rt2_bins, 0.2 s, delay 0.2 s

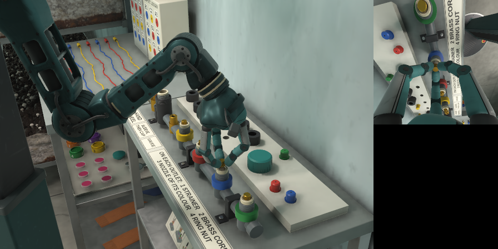R 160 -377 970, 0 0 -100, 1 100 0, 9, tips 0 -14 151, 11 6 151, -10 6 151. Base. Camera -560 -566 1468, 82 30 -48, 32 -95 -5

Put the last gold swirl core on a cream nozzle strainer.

0 128 128 126 128 128 128 255 128 128 128 128 128 128 128 128 128 128 128 128
